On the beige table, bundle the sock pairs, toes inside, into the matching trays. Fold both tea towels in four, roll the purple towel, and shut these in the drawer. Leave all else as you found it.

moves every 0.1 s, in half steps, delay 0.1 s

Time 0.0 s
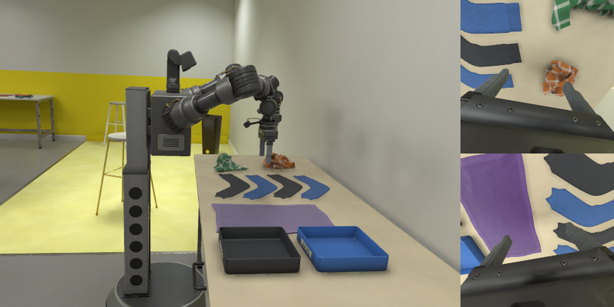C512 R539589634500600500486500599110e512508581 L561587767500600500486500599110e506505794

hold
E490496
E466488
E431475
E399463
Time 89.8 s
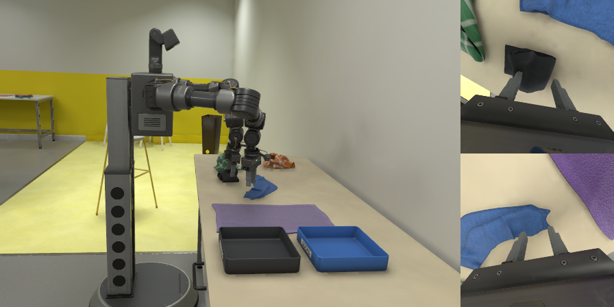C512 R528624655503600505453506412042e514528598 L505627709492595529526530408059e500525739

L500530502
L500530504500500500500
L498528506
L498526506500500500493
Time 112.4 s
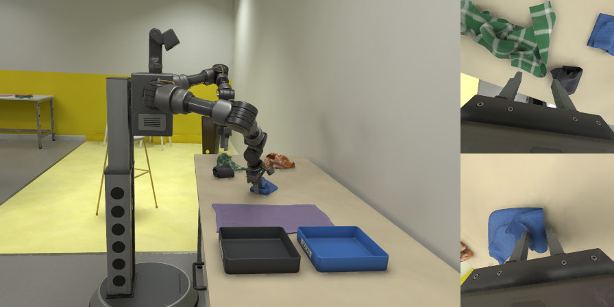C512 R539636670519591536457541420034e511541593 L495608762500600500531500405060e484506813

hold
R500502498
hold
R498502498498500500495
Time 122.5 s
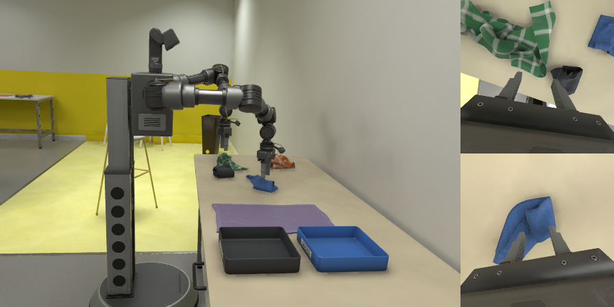C512 R547623687501600501453501412047e520527638 L495608762500600500531500405060e484506813

R491490483510500495500
R491490483510500495504
R489494481510500495500
R489496483510500495500
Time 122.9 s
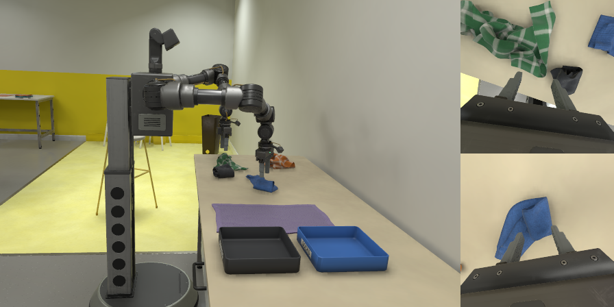C512 R545621684504600508453509412056e520526628 L495608762500600500531500405060e484506813

R493498487
hold
R500500500
hold
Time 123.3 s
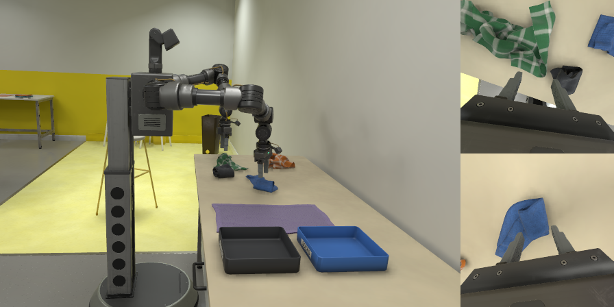C512 R544620681507599512453514413056e520526621 L495608762500600500531500405060e484506813

hold
R498500498
R494500498 B502500500
R490500497 B505500500
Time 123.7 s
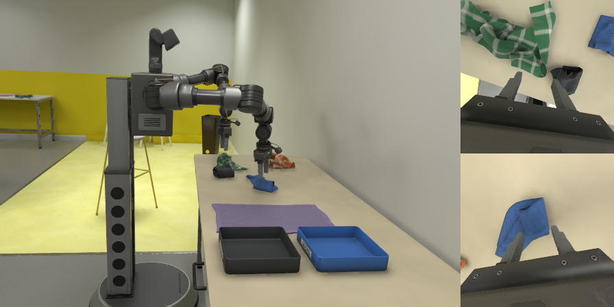C512 R544620682507599512453514413056e520526621 L495608762500600500531500405060e484506813

R486500499 B508500500
R482502499 L502500500 B510500500
R476502498 B512500500
R472500496 B513500500
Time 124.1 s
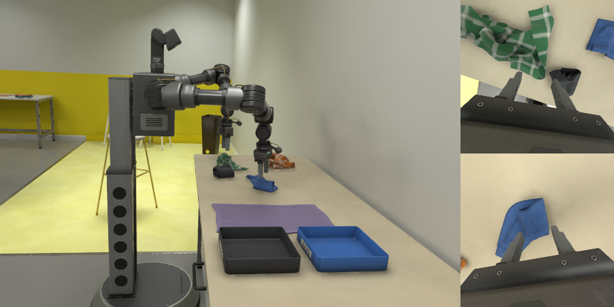C512 R544620682507599512453514413056e522526620 L498608763500600500531500405060e487506813

R468498495 B514500500
R468500495 B515500500
R466500495 B516500500
R468500495 B516500501
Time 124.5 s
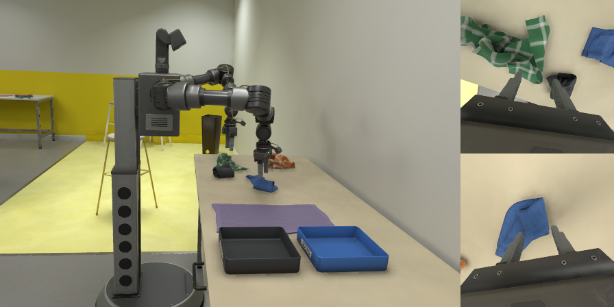C512 R544620682507599512453514413056e528526619 L503608763500600500531500405060e493506814

R468500495 B516500501
R468500495 B515500500
R470500496 B514500500
R474500496 B512500500
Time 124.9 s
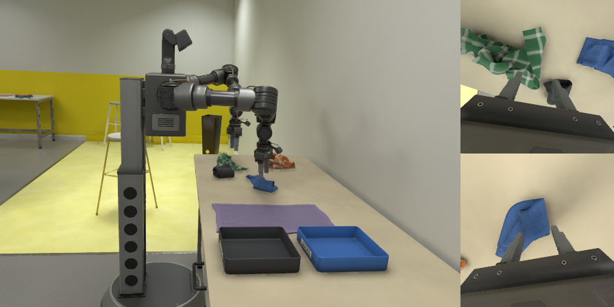C512 R544620682507599512454514413056e534526618 L510608764500600500531500405060e499506815

R478498498 B510500500
R482500499 B508500500
R486498499 B506500500
hold
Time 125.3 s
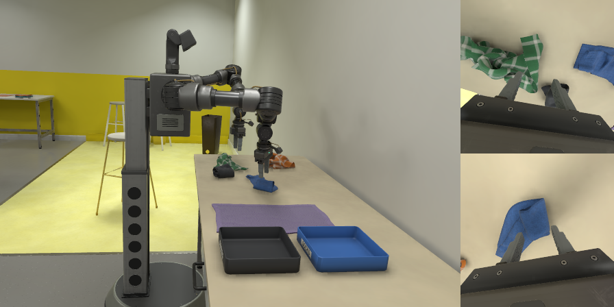C512 R545620682507599512454514413056e538527618 L514608765500600500531500405060e503506816

hold
hold
R496510496506500496500
R497520492513500493497
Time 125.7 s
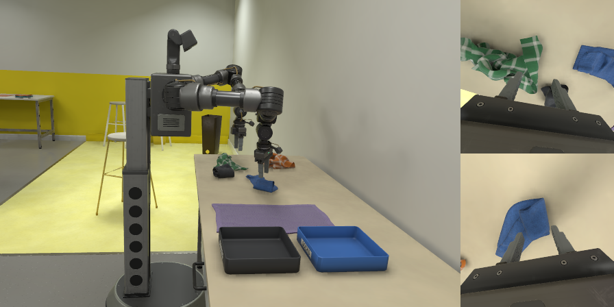C512 R544620682507599512454514413056e539527618 L515608765500600500531500405060e504506816

R497528490517500491500
R499524490517500491500
R496524494517500491500
R498522496515500491497
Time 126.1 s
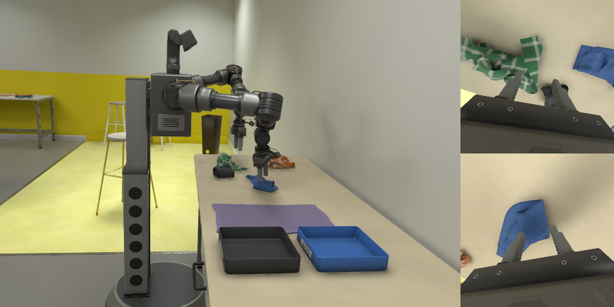C512 R544625680511597521455524414053e537532609 L515608765500600500531500405060e504506816

R498524500515500491500
R500522500515500493500
R500522500510500495500
R500522500
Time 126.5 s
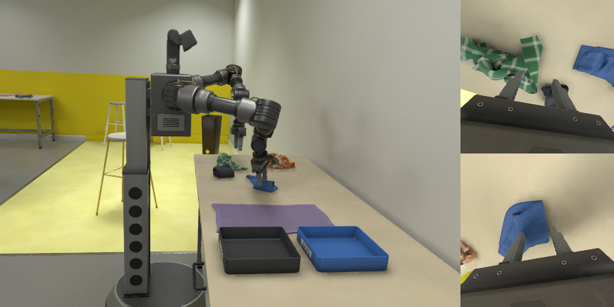C512 R544629680517594531456535417050e534539602 L515608765500600500531499405060e504506816

R502522502
R502522504
R502520506
R502520506
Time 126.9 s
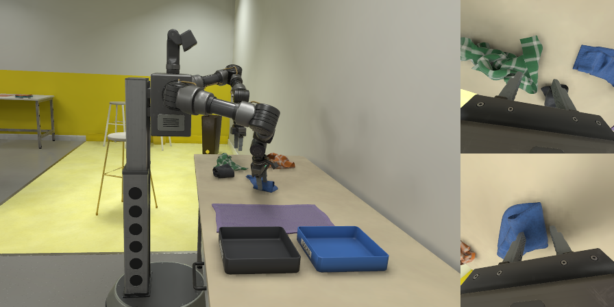C512 R544633680518593533457537418050e532543601 L515608765500600500531500405060e504506816

hold
R502504500
hold
R500500500500502500494
R500502500
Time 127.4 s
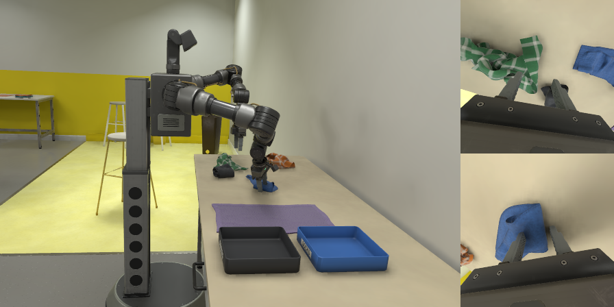C512 R544636681518593533457537418050e532545601 L515608765500600500531500405060e504506816

R500502500500500500500
hold
hold
hold
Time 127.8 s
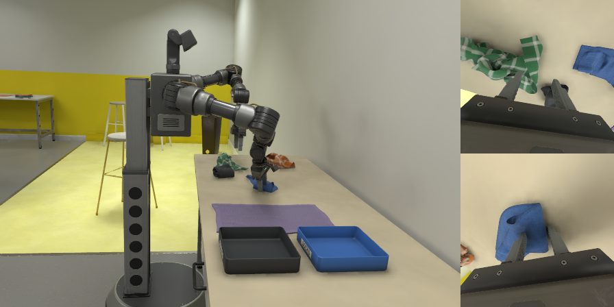C512 R544636681518593533456537418044e532545601 L515608765500600500531500405060e504506816

R500500500500500500494
hold
R500502500
hold
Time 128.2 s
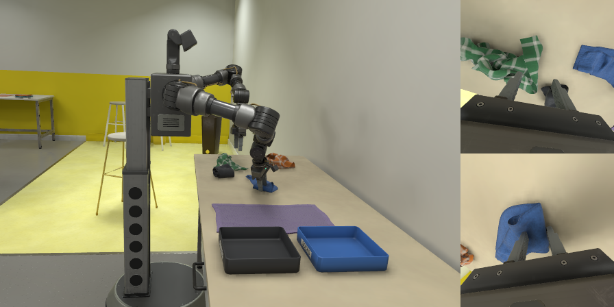C512 R544636681518593533456538418038e532545601 L515608765500600500531500405060e504506816

R500502500500500500493
hold
hold
hold
R498502500500500500494
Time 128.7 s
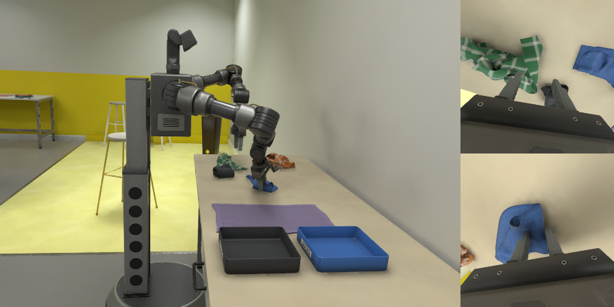C512 R544636681518593533456538418031e532545601 L515608765500600500531500405060e504506816

hold
hold
hold
R500502500500500500494
hold
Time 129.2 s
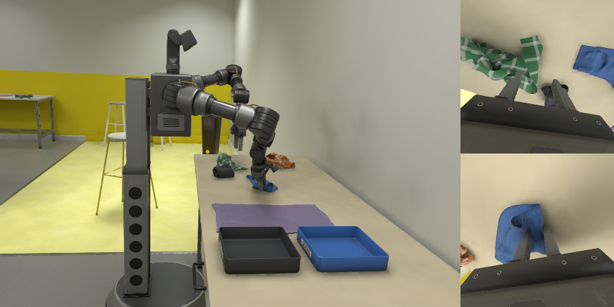C512 R544637681518593533456538418025e532546601 L515608765500600500531500405060e504506816

hold
hold
R500502500500500500494
hold
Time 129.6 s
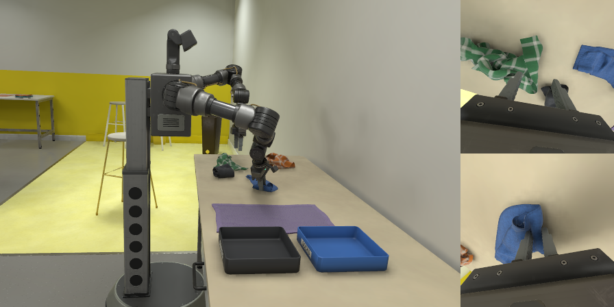C512 R544637681518593533456538418014e532546601 L515608765500600500531500405060e504506816

R500504500
hold
R500504500500500500493
R500502498500500500493
R500504498498500502495
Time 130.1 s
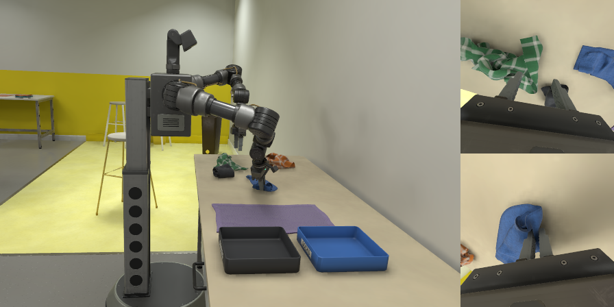C512 R544637681518592534457538418009e532546601 L515608765500600500531500405060e504506816

R500504498498500502495
R500504498500500500495
R500504498500500500500
hold
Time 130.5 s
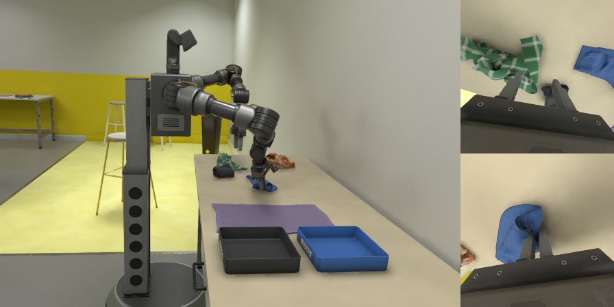C512 R544637681518592534456538418009e532546601 L515608765500600500531499405060e504506816

hold
hold
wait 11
R500496500490496505500 L501498510
R500488504481492509500 L502496520
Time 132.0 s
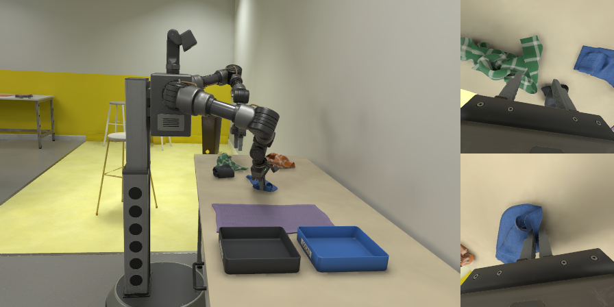C512 R544637681518592534456538418008e532546601 L515608765500600500531500405060e504506816

R499482508477490510500 L504496528
R501480510477490510500e527454568 L504496530
R501478512477490510500e524456574 L504496528
R503478512477488510500e520462576 L504494526
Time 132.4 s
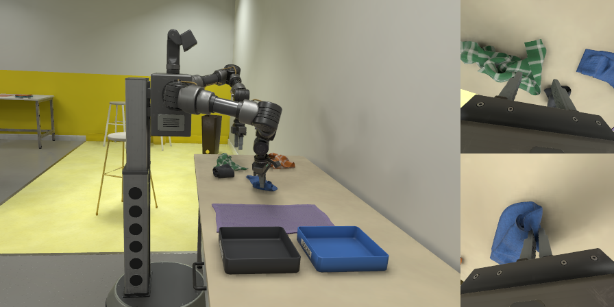C512 R544634682511597522459525412008e536540611 L515607770500600500531500405060e501506820

R503480516477484508500 L504496526
R504480520477480506500 L504494528
R506480525477478506500 L504496528
R506480527477478506500 L504494528
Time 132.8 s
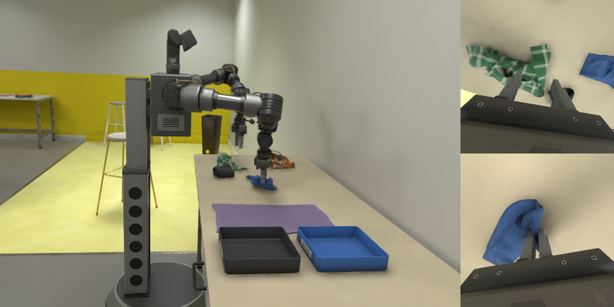C512 R545630685504600508468509406008e540533626 L516606775500600500531500405060e497505824

R508480531478476504500 L504496526
R506484531478476504500 L504496526
R504486530480476504500e492470594 L504496528
R500490530480476504500e486466597 L504494528
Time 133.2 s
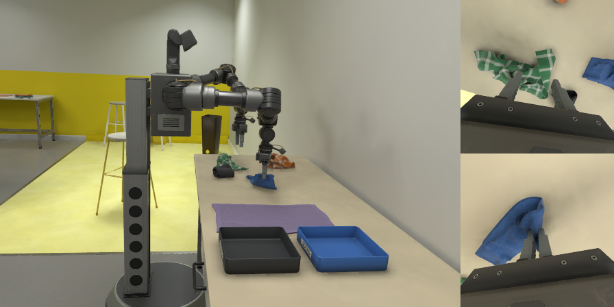C512 R546626691500600494482494402008e540528642 L517605780500600499531499405060e494505828

R500496530480476502500 L504494528
R496502526480476500500 L502496526
R498500526482476499500
R496506526482476497500 L502500506502502500500
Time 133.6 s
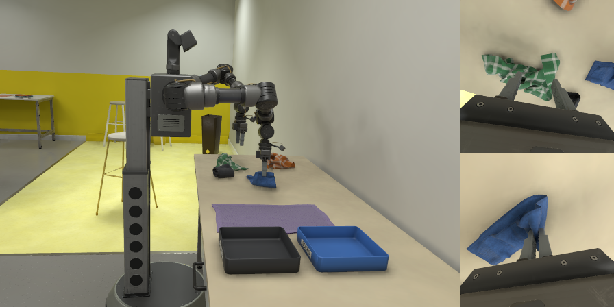C512 R546625697500598480498480402008e537524660 L518604786500600499531499405060e490505832

R496510526482478497500 L500500500
R496514526482478499500
R496516528482478499500
R496520528482476499500
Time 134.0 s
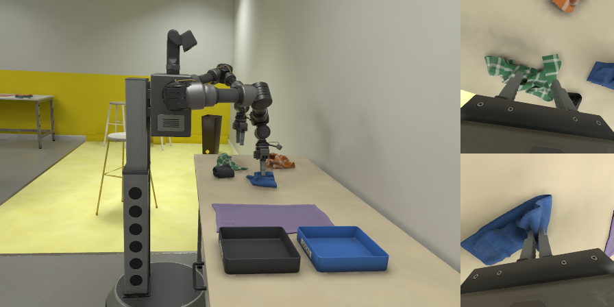C512 R546627702505595469512469406008e532526674 L518604787500600500530500405060e490505832

R494524526482476497500
R494526524484478497510e461538561 L500500498
R495518518490486497507e475536534
R497506508496494500522e491520515
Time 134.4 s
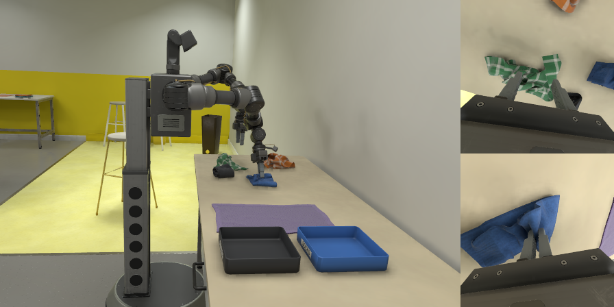C512 R545631707512591460525458413007e524532688 L518604787500600500530500405060e490505832

R500498500
R502494500502500500518
R500486500508500503500
R500474500514500505506
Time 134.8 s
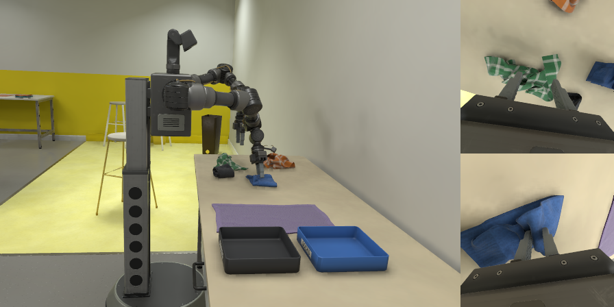C512 R544632708513590459528457414029e523534689 L518604787500600500530500405060e490505832

R500468498518500505500
R500470496520500506503
R500474494522500506500
R500476494521500508504
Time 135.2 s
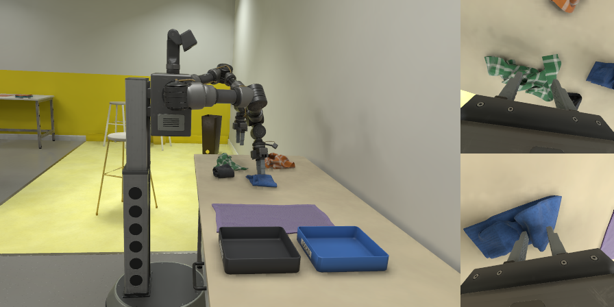C512 R544627708511594468529467410038e529527680 L518604787500600500530500405060e490505832

R500480494521500508500
R502484494523502508505
R503486492525502508500
R503486488525502508504
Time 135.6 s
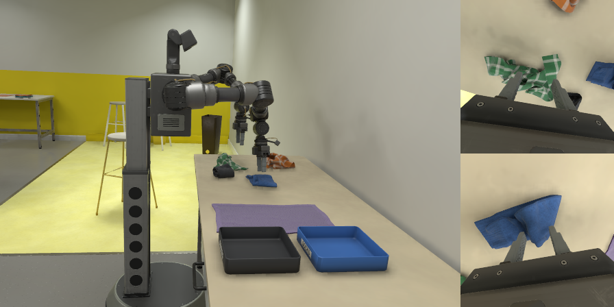C512 R545623707506598483530482406047e535523667 L518604787500600500530500405060e490505832

R503486486525502508500
R503488484525502508505
R503490482527502508500
R504492480527502508504
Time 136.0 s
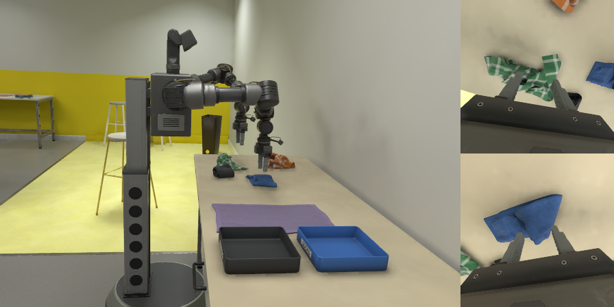C512 R545620704500600500529500404056e539522651 L518604787500600500530500405060e490505832

R506494478525502508500
R506496478523502508500
R503498486516502505500
hold
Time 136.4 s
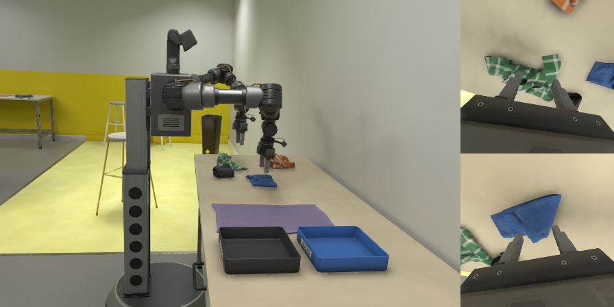C512 R546619701495598517527518405060e540524634 L518604786500600500530500405060e490505832

R500498500
hold
hold
hold
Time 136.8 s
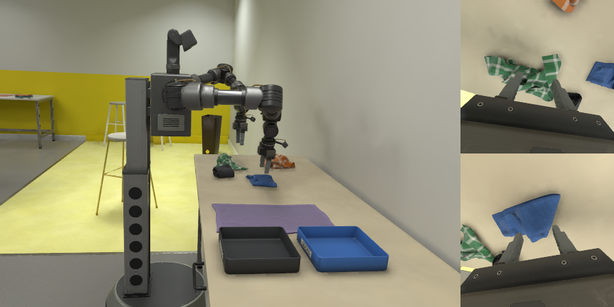C512 R546618700494598520527521406060e540525631 L518604787500600500530500405060e490505832

hold
R500502498 L500498498
hold
hold
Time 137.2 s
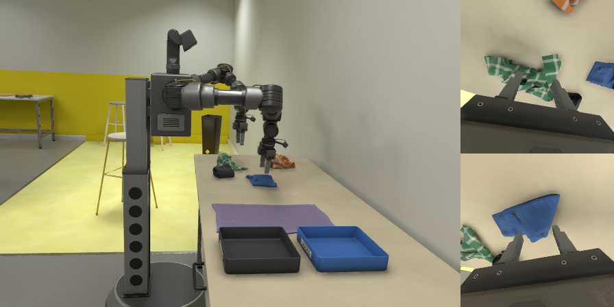C512 R547618700494598520527521406060e540525631 L518604786500600500530500405060e490505832

hold
R504508494504508500500
R509518491508516501500
R509526487510520501500
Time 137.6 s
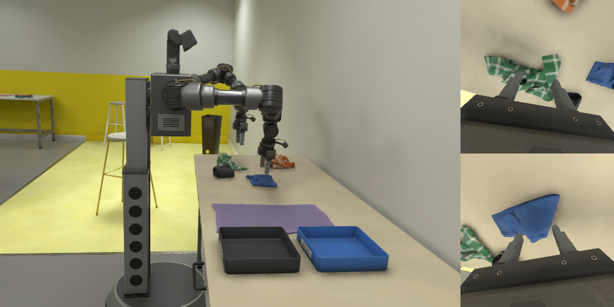C512 R547619699495598521525521406060e540526630 L518604786500600500530500405060e490505831

R507526489512520501500
R507524493512520501500
R506524495510520501500
R504524498510520503500
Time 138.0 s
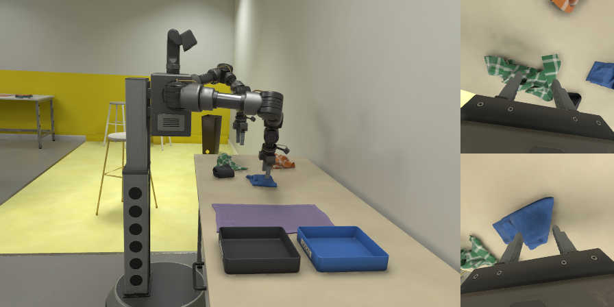C512 R549624697497596528512528405060e539532623 L518604786500600500530500405060e490505831

R504524498510520503500
R502524500e495522486
R502524500e498514498
R500526502500502498500e500512506
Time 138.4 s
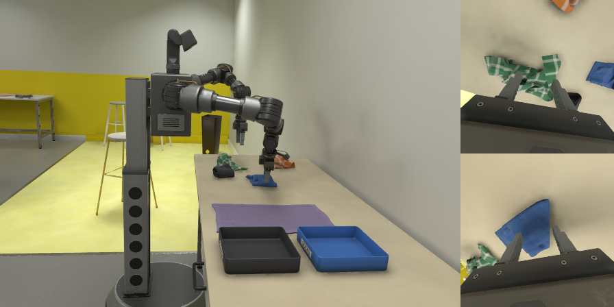C512 R549629697499594534500534406060e538538618 L518604786500600500530500405060e490505831

R500526504
R500526506500500500500
R500524506500500500494
R500516506
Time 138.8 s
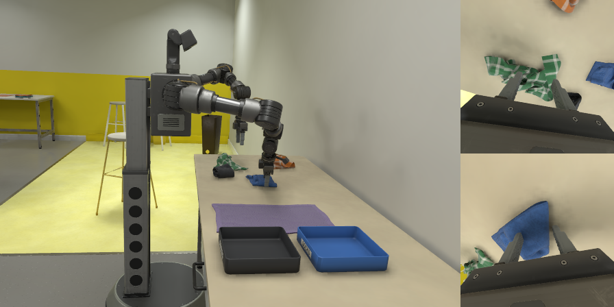C512 R550634698500594534500534406060e538540620 L518604786500600500530500405060e490504831

R500508504500500500488
R500502504
R500502504500500500492
R500502504
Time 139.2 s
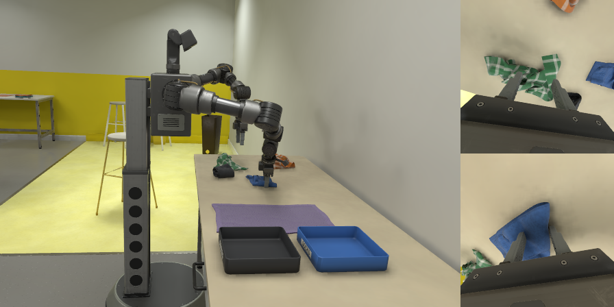C512 R550636698500594534500534406048e538542621 L518604786500600500530500405060e490504831

R500502502500500500495
R500502502
R500502504500500500493
R500502504
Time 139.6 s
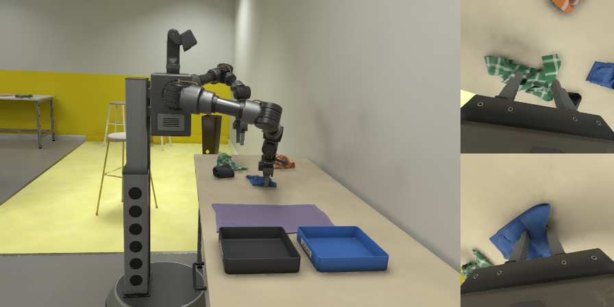C512 R549636699500594534500534406035e538542622 L518604786500600500530500405060e490504831

R500502504500500500495
hold
R500502504500500500493
R500502504
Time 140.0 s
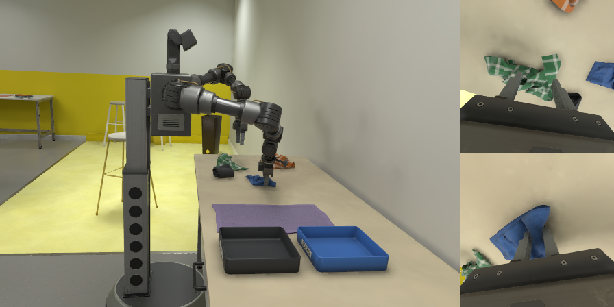C512 R549637700500594534500534406023e538543622 L518604786500600500530500405060e490504831

R500504504500500500492
R500502502500500500492
R500504500500500500495
R498504500500500500495
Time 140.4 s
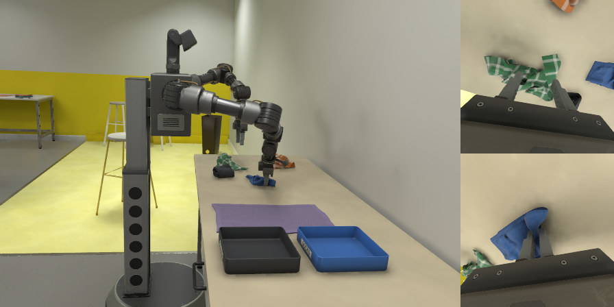C512 R550637700500594535500535406010e538543623 L518604786500600500530500405060e490504831

hold
hold
hold
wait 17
R496498498492496501500
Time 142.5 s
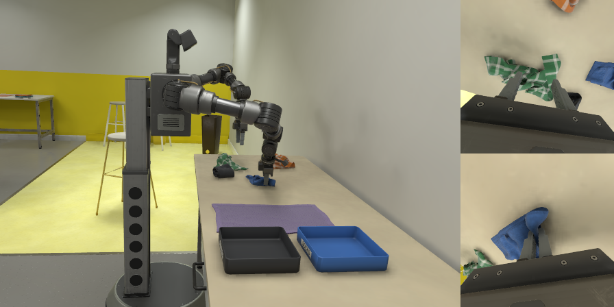C512 R550636701501594535500535406008e538543623 L518604786500600500530500405060e490504831

R494488500484494501500
R494482504480492500500
R492480505480494498500
R491478507482494499500
